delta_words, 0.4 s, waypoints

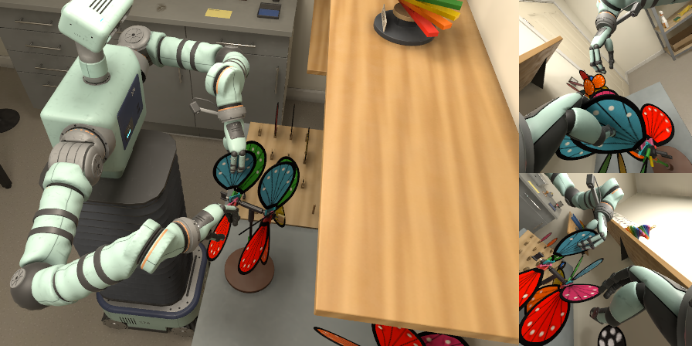R -43 746 495, 43 88 21, 55 -44 71, 26, tips 13 20 104, 20 59 106, 5 58 105. L -32 760 678, 1 99 -11, -37 11 92, 0, tips 12 -33 103, 20 -42 105, 5 -42 105. Base. Camera 1994, 3 75 66, 100 -3 0

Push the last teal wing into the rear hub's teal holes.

R open 1t500500500i500500500m500500500 L right 1 down 1 away 3 tipnear 1 ccw 8 tipright 3 open 1t508454460i491527481m496526480 B500500500
